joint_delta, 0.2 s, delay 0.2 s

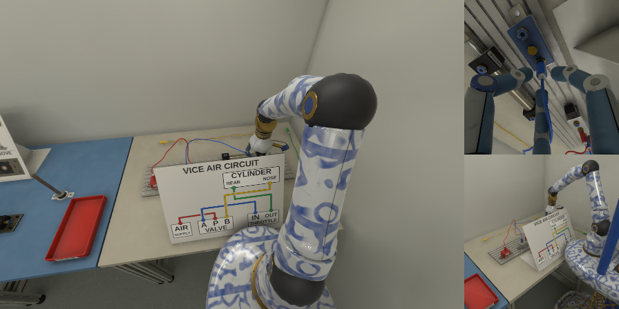R joints 20 25 17 110 -7 47 -121, 483 -33 118, -1 4 -100, -52 85 4, 27, tips 0 -21 146, 19 11 147, -19 11 147. Torso joints 575. Base. Head -8 50. Camera 16 141 735, 64 -9 -77, -14 -99 0

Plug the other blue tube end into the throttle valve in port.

R484490493510481488523499t500500501i500500500m500500500 B500500500 E500500
